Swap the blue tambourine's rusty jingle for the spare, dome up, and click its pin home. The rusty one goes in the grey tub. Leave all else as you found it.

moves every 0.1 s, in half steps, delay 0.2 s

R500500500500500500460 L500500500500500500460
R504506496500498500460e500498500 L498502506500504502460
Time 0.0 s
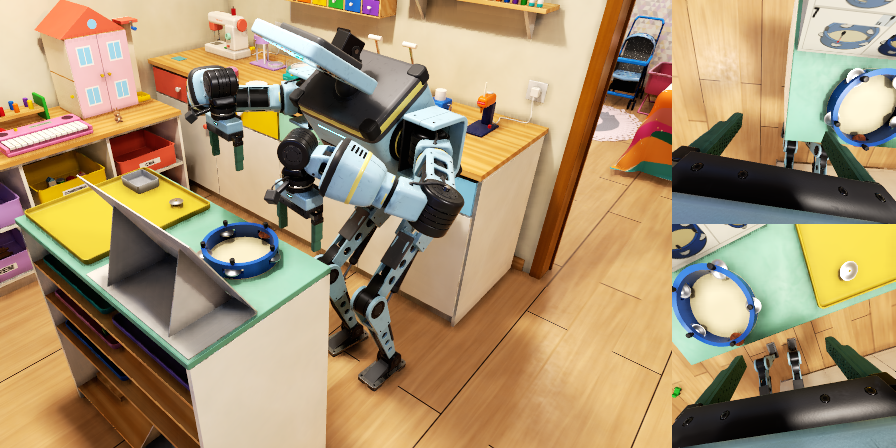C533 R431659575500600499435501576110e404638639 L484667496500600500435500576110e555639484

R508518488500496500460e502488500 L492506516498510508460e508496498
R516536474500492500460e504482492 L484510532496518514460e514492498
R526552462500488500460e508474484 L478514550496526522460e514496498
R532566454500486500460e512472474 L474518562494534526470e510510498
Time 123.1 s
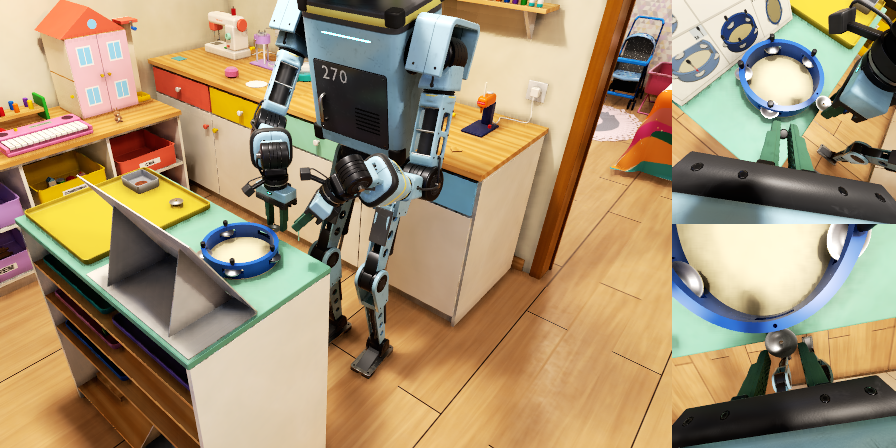C533 R464701559500600500423500563039e453657634 L480680528437576516525500597011e564668569

R484500482
R488500486
R494502492
R496502496
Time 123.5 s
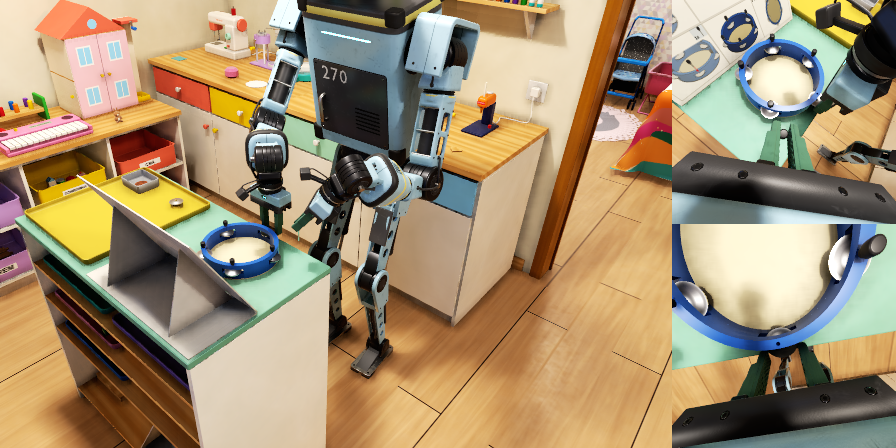C533 R460702555500600500423500563039e452655631 L480680528437576516525500597011e564668569

R498502498
hold
hold
hold
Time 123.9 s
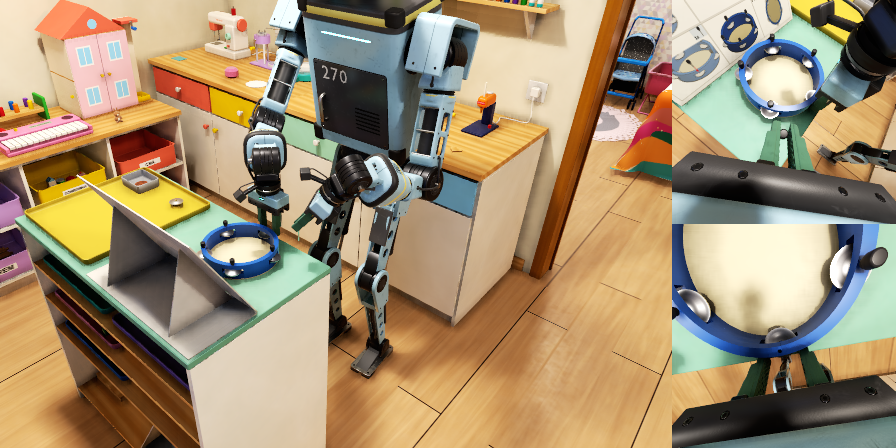C533 R459702554500600500423500564039e452654630 L480680528437576516525500597011e564668569

hold
R500500500500500500513
hold
hold
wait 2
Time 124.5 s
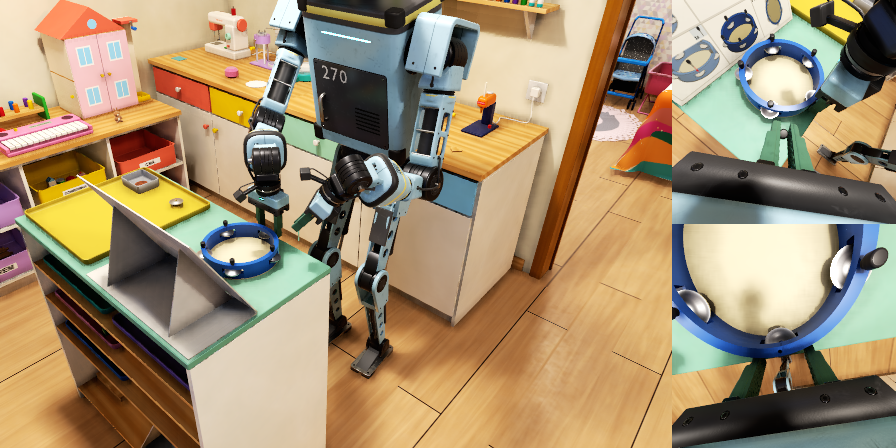C533 R459702554500600500423500564052e452654630 L480680528437576516525500597011e564668569

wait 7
R502498502
R504492506
R504482512e490502508
R502470518
R486462524
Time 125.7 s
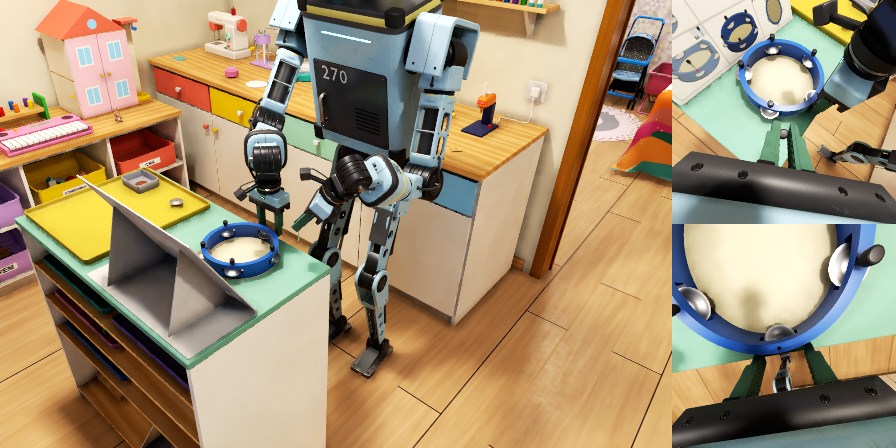C533 R460700555500600500423500563052e452655631 L480680528437576516525500597011e564668569

R470462532
R446468544
R426478554
R414486560502502500500
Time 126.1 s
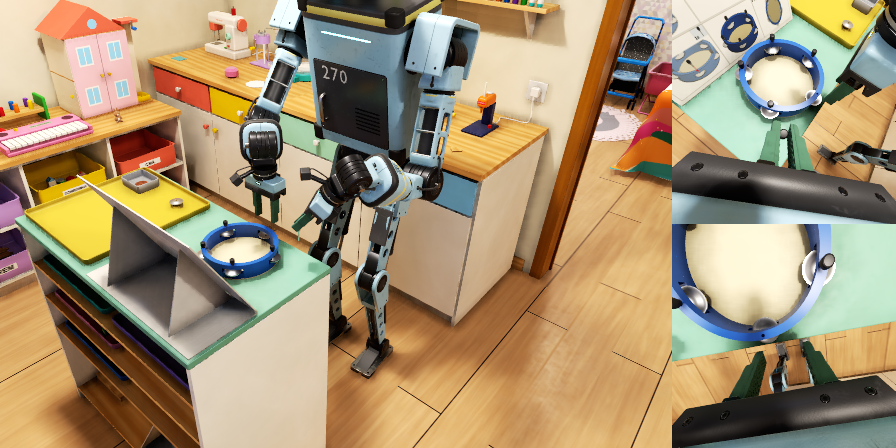C533 R453692563500600499423500563052e445656637 L480680528437576516525500597011e564668569

R406492562502506500500
R402498558500512500500e434486560
R398502556500520500500e432480560
R392504553500526500500e450484554
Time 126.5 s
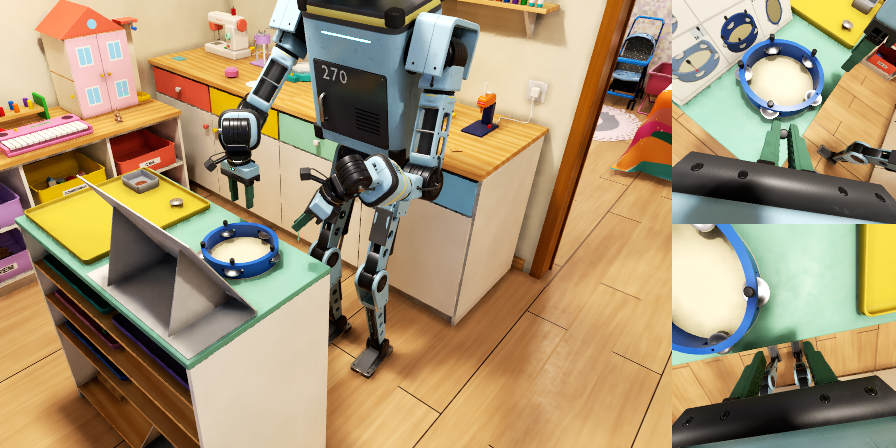C533 R433690576500600500426500567052e433655650 L480680528437576516525500597011e564668569

R392508551500528500500e464488548
R392508551502528500500
R394510551502526500500
R406514546500522500500
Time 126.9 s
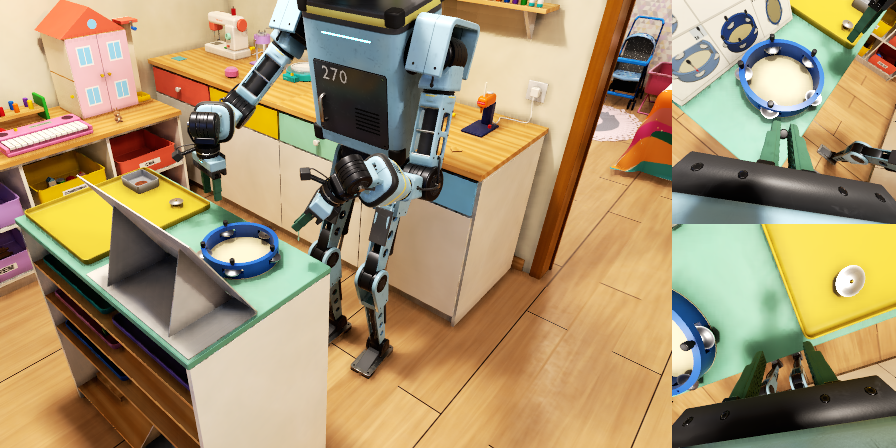C533 R409691587500600500441500581052e424652661 L480680528437576516525500597011e564668569

R420518538500518500500
R438522530500510500500
R454522522
R472518514
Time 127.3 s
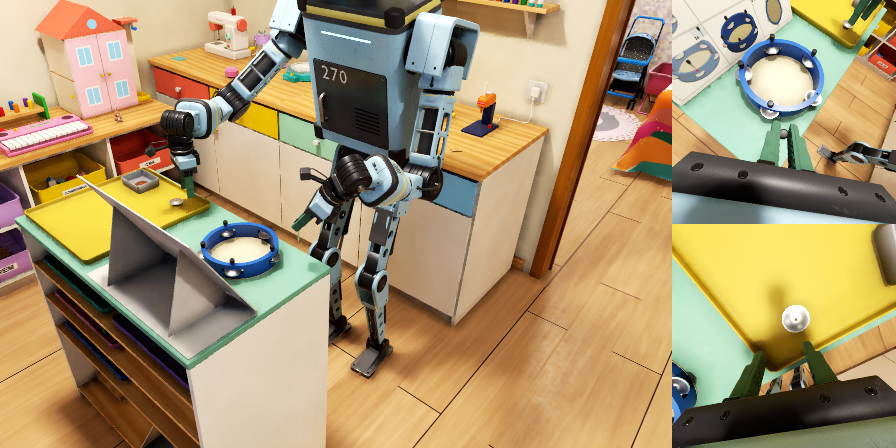C533 R391695596500600500452500588052e419650667 L480680528437576516525500597011e564668569

R484510508
R492504502
hold
hold
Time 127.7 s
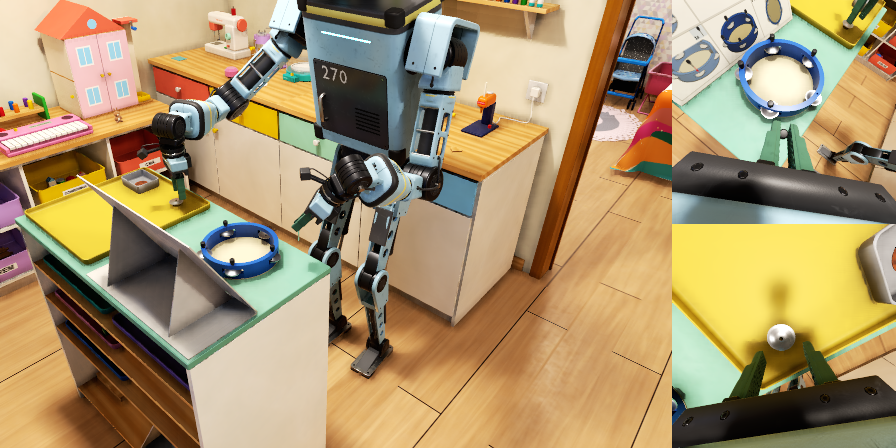C533 R387698598500600500452500588052e419649668 L480680528437576516525500597011e564668569

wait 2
R502504500
R502510500
R502516500
R502520500
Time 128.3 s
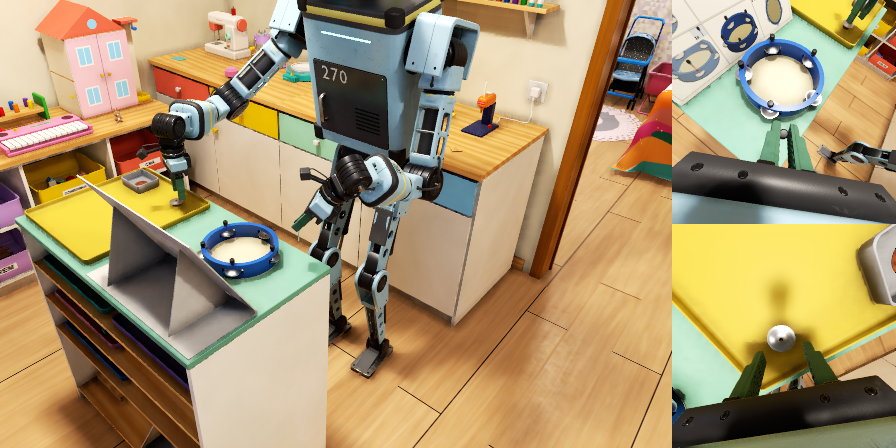C533 R387698598500600500452500588052e419649668 L480680528437576516525500597011e564668569

R502520500
R502516500
R500512500
R500508500
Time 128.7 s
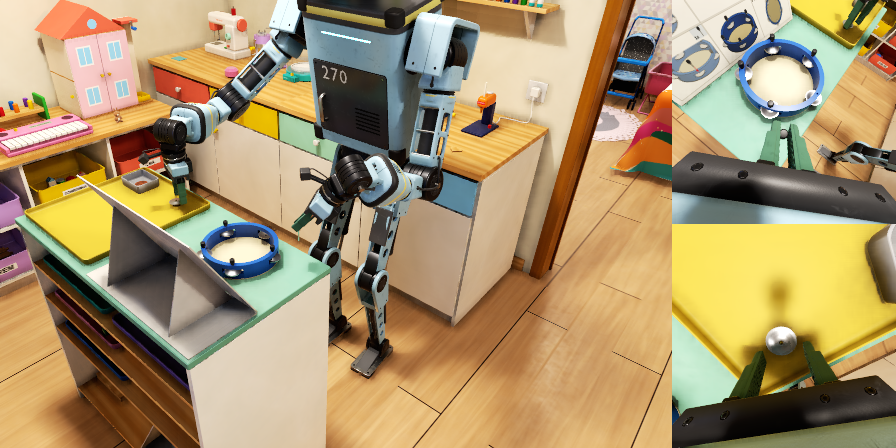C533 R388702598500600500452500588052e420650668 L480680528437576516525500597011e564668569

hold
hold
R500500500500500500485
hold
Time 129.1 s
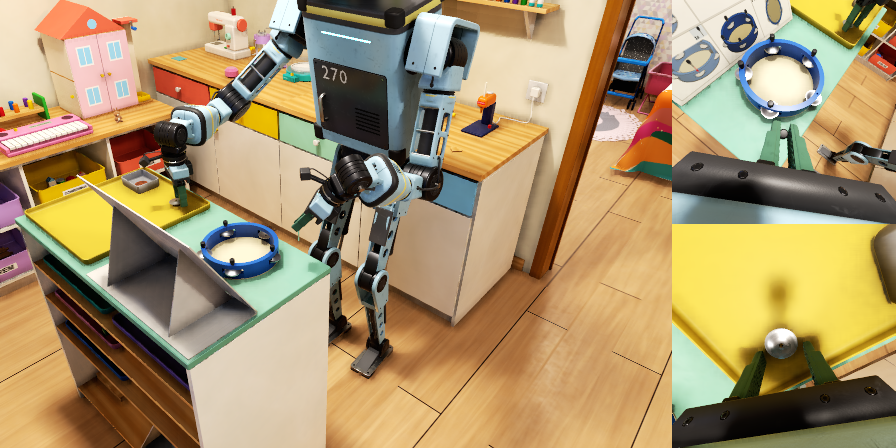C533 R388704598500600500452500588052e420651667 L480680528437576516525500597011e564668569

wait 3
R500500500500500500497
hold
hold
R500496500
R500494500
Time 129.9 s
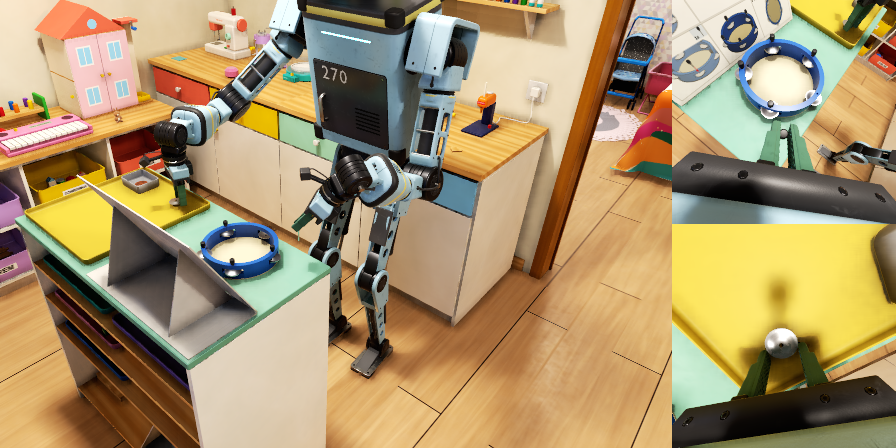C533 R388704598500600500452500588039e420651667 L480680528437576516525500597011e564668569

R500486500
R500480500
R500472500
R500468500
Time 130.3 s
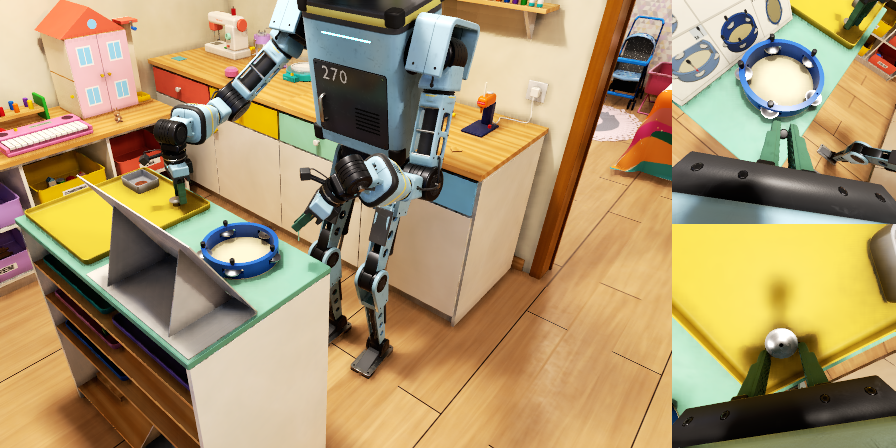C533 R388701598500600500452500588039e420650668 L480680528437576516525500597011e564668569

R498472500
R500482500
R500492500
hold
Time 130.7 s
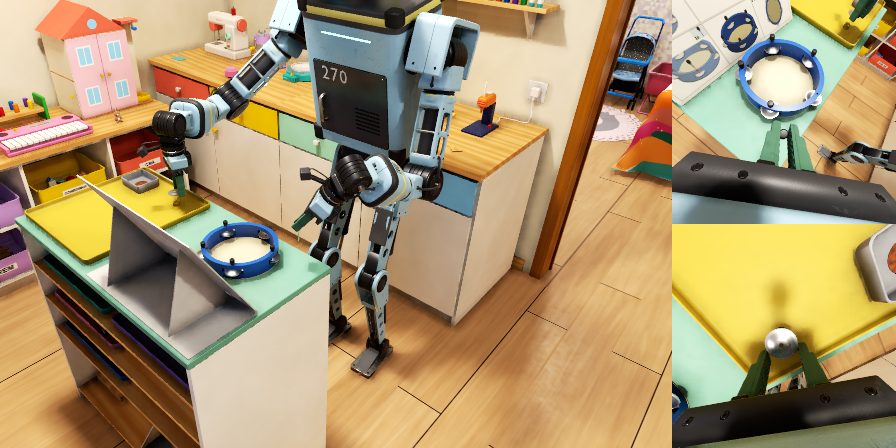C533 R388695598500600500452500588039e419649668 L480680528437576516525500597011e564668569

hold
hold
R516500492500498500500
R538500484500494500500
R564500474500488500500
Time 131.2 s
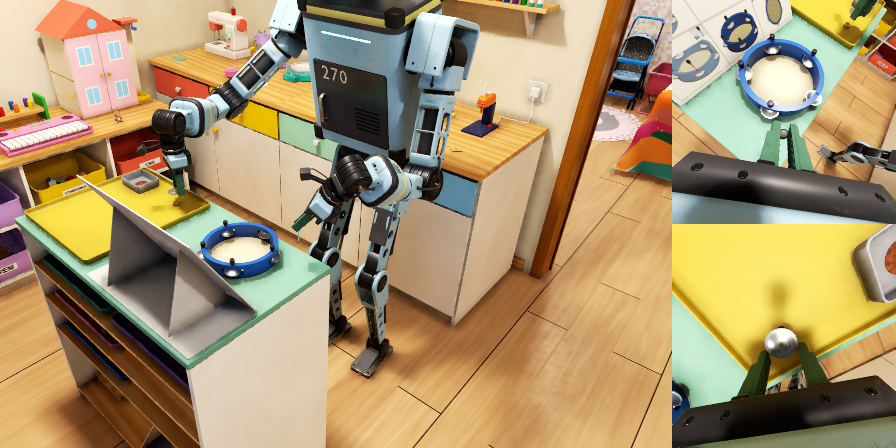C533 R388695598500600500452500588039e419649667 L480680528437576516525500597011e564668569

R584498466500484500500
R600498458500480500500
R606500457500480500500
R606500457500480500500
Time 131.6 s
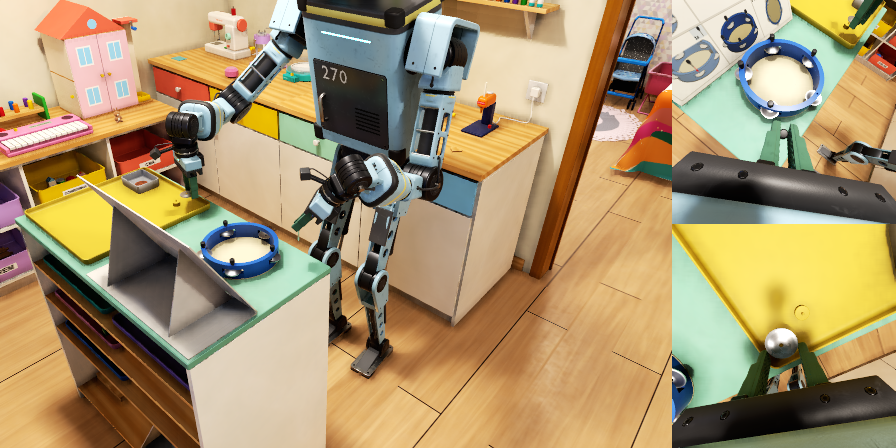C533 R403695591500600500444500583039e424653664 L480680528437576516525500597011e564668569

R606498457500480500500e530512462
R606498457500480500500
R604498456500480500500
R602502456500484498500
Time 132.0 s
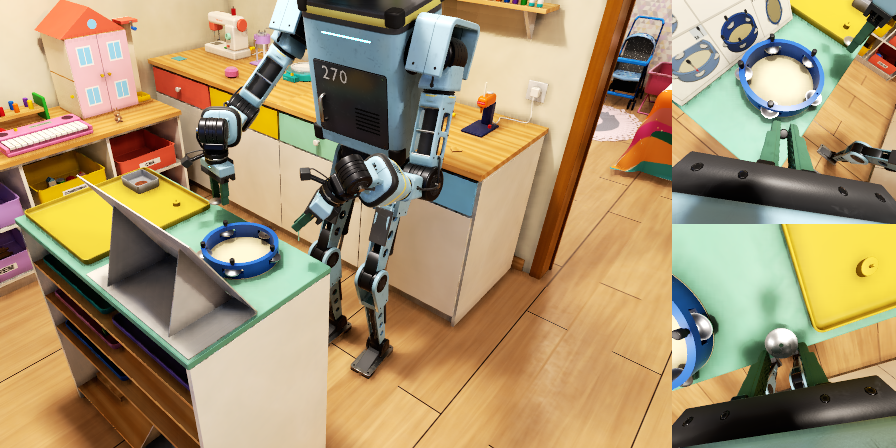C533 R427694582500600500432500573039e431656656 L480680528437576516525501597011e564668569

R594506454500486498500
R586512452
R576516452498496500500
R566518456
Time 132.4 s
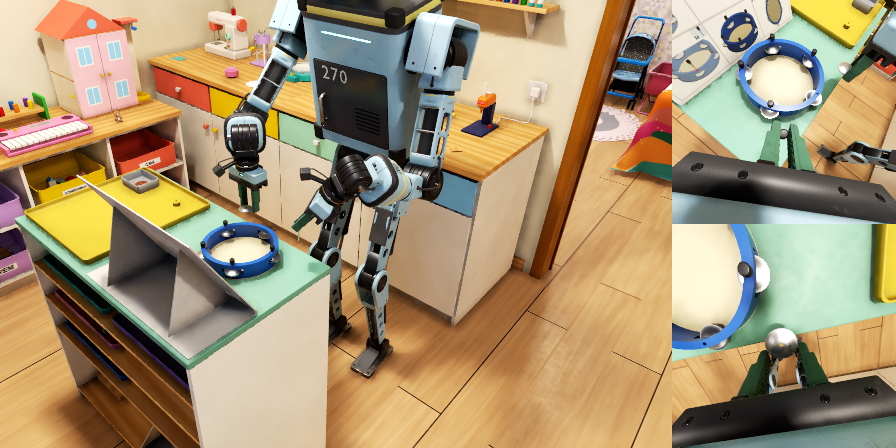C533 R448696572500600500423500564039e441658645 L480680528437576516525500597011e564668569

R552516462
R538514470500500500500
R526512478
R514508486
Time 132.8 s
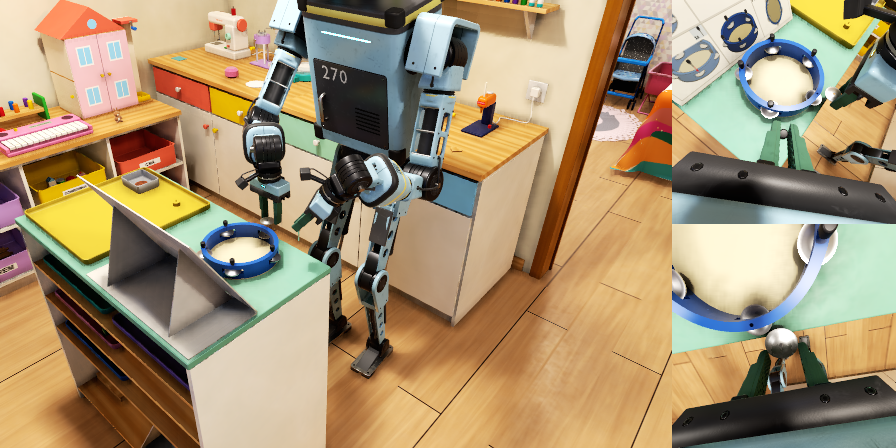C533 R461699563500600500423500564039e449657637 L480680528437576516525500597011e564668569

R506504492
hold
hold
hold
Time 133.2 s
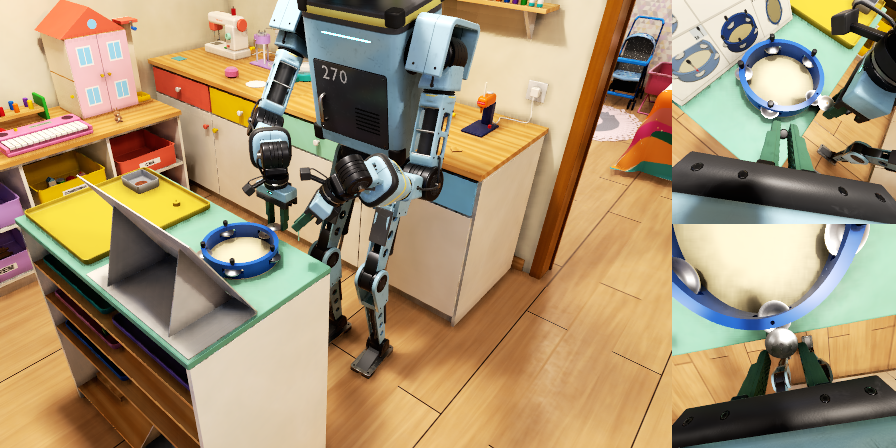C533 R464701560500600500423500564039e451657635 L480680528437576516525500597011e564668569

hold
R500500500
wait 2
R498502498
R496504494
R490504488
R486504484
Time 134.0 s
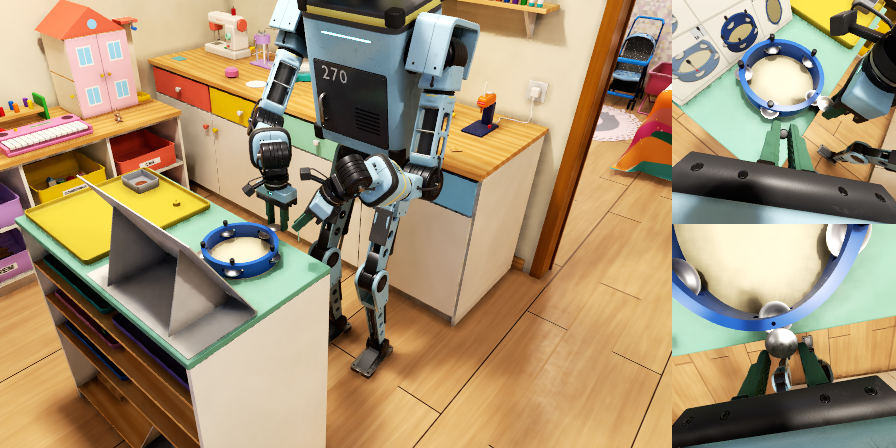C533 R464701560500600500423500564039e451657635 L480680528437576516525500597011e564668569

R486504484
R488502484
R490500486
R492502490
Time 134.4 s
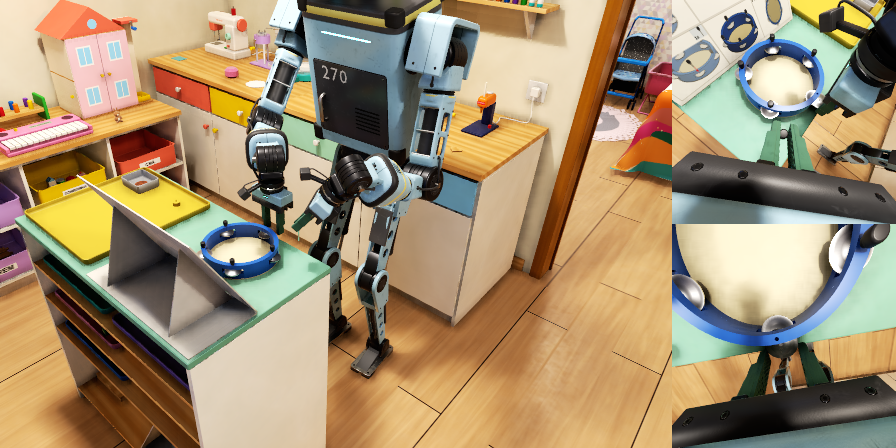C533 R461702556500600500423500564039e450655632 L480680528437576516525500597011e564668569

hold
R498502498500500500513
hold
hold
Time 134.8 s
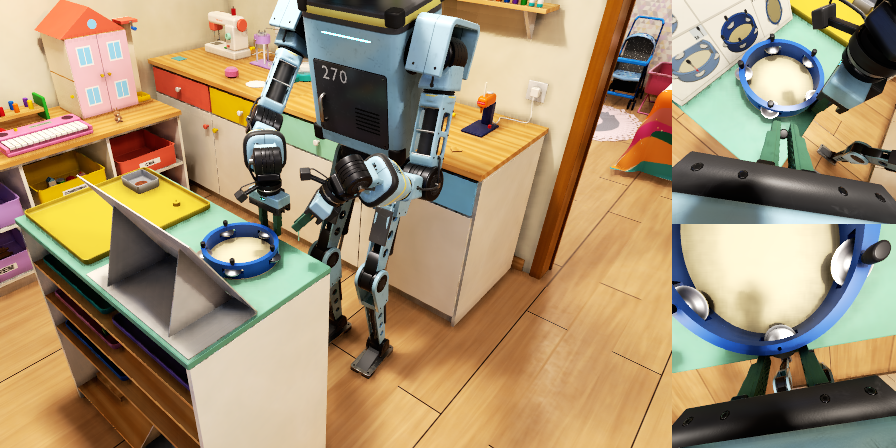C533 R460703555500600500423500564043e450654631 L480680528437576516525500597011e564668569

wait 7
R500492500
R500484500
R500470500
R500462500500498500500
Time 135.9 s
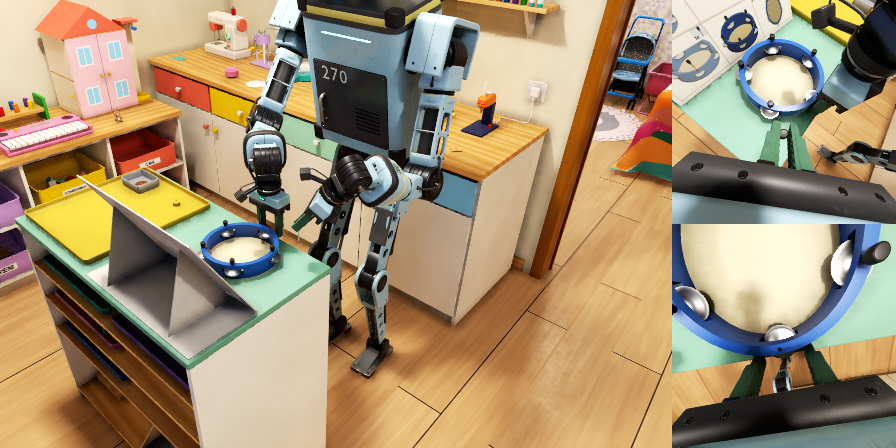C533 R460701555500600500423500564052e450654631 L480680528437576516525500597011e564668569

R500462498500488500500
R498472498500476500510e480484492
R498484498500462502500
R496492496500450502500
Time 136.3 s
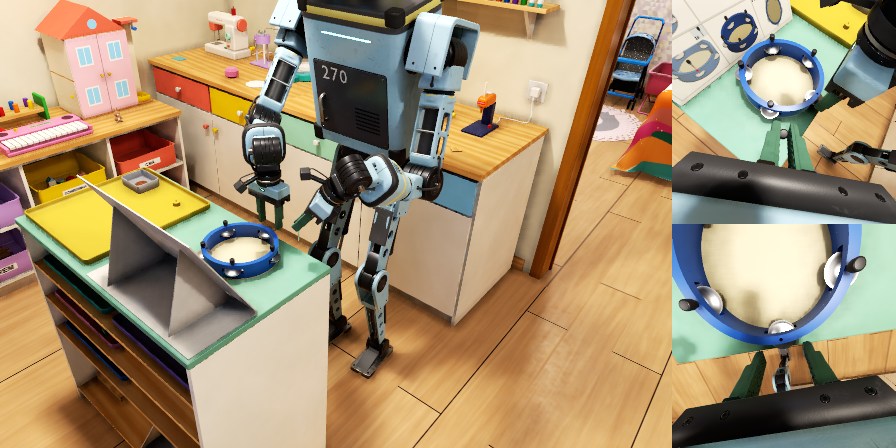C533 R460694554500600500419500558055e448651629 L480680528437576516525500597011e564668569

R496500496502442500500
R496500496500440500500
R496500496500440500500
R496500496500440500500
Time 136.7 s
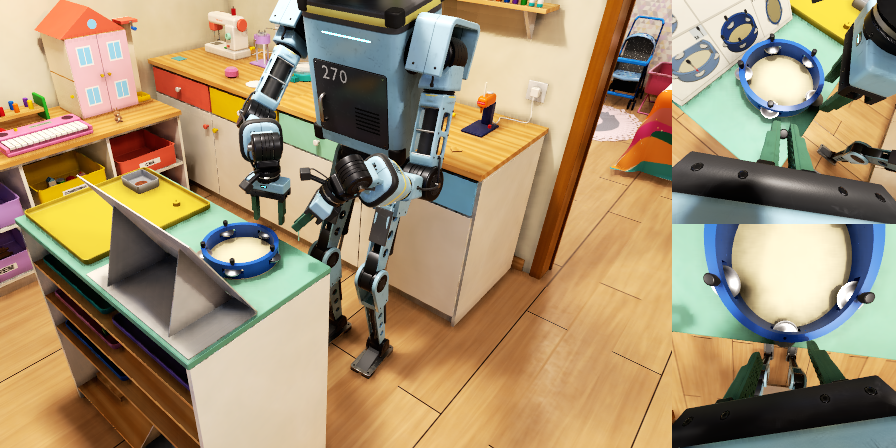C533 R459693554500600500404500529062e444649628 L480680528437576516525500597011e564668569

R496502494500440500500
R496502494500442500500
R496500496500442500500
R496500496500440500500
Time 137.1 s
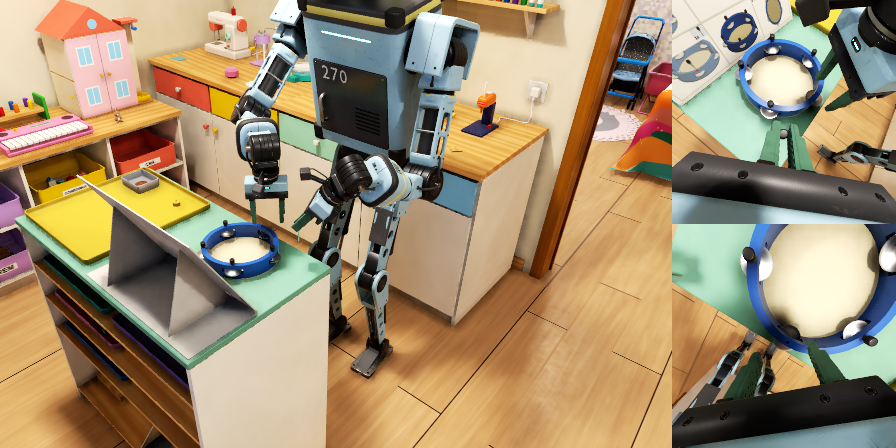C533 R458693553500600500402500478062e440645627 L480680528437576516525500597011e564668569

R496502496500442500500
R496502494500444500500
R496508496500454500500
R498514498500468500500
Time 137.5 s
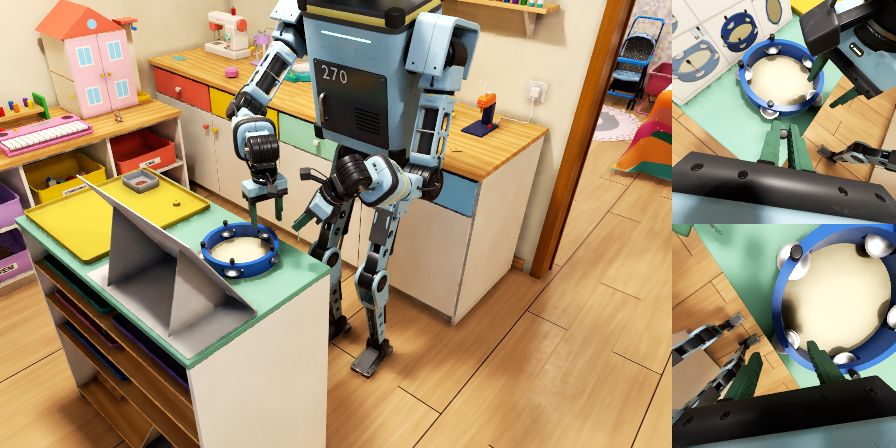C533 R457693552500600500421500438062e437641625 L480680528437576516525500597011e564668569

R500522500500482500500
R500526500
R500526500
R500524500
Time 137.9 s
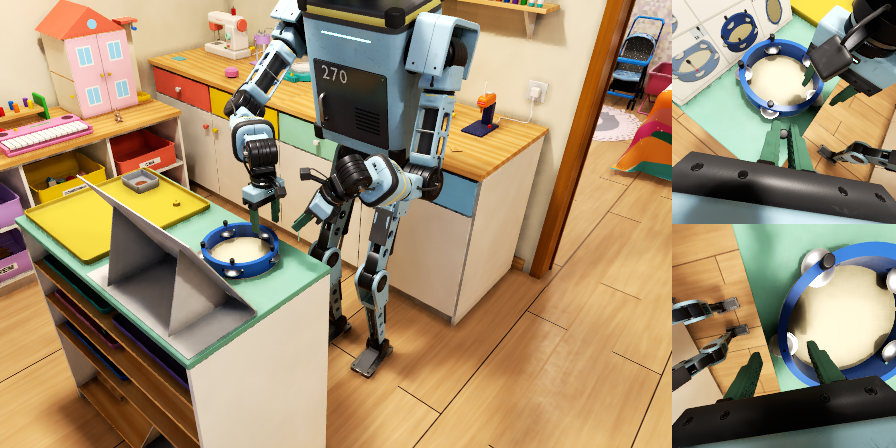C533 R457697551500600500436500423062e437642625 L480680528437576516525500597011e564668569

R500520500
R500516500
R500510500
hold
